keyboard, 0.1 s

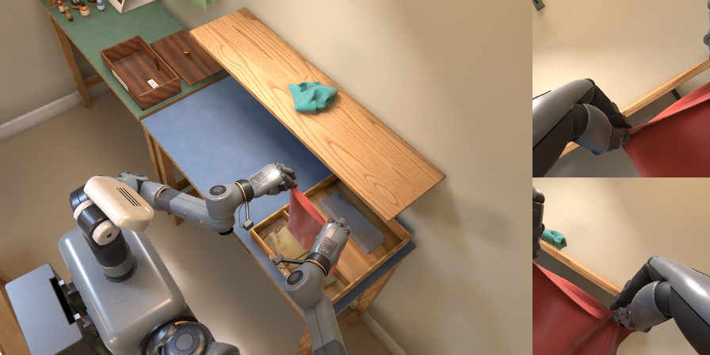R 237 1072 589, 37 66 66, 41 -75 52, 0, tips 13 39 124, 24 48 124, 6 52 125, -13 47 121. L 125 1075 722, 67 66 34, -54 74 -40, 0, tips 14 -42 123, 24 -50 125, 6 -51 126, -13 -48 121. Base. Camera 2259, 4 82 57, 100 -5 0

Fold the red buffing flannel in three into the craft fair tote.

-
